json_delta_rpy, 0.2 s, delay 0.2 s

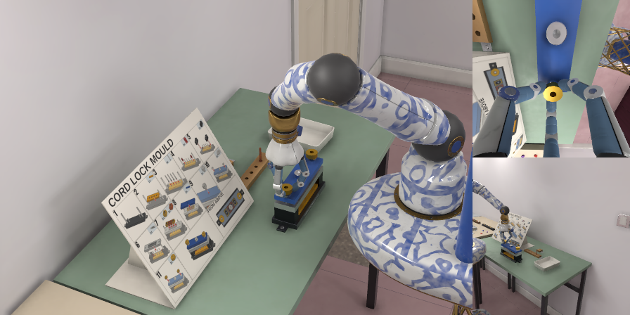R 409 26 114, 0 0 -100, -89 45 0, 24, tips 0 -18 146, 19 10 146, -18 11 146. Base. Camera -194 1316 1209, 41 -71 -57, -88 -46 -5

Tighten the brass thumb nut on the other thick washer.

{"arm": {"position": {"x": -0.8, "y": 0.0, "z": 0.2}, "rotation": {"roll": -0.4, "pitch": 0.1, "yaw": 0.6}, "grip": 0.08, "thumb": {"thumb_x": -1.0, "thumb_y": -11.1, "thumb_z": 4.1}, "index": {"index_x": 15.1, "index_y": 7.0, "index_z": 6.1}, "middle": {"middle_x": -13.1, "middle_y": 5.0, "middle_z": 5.0}}}
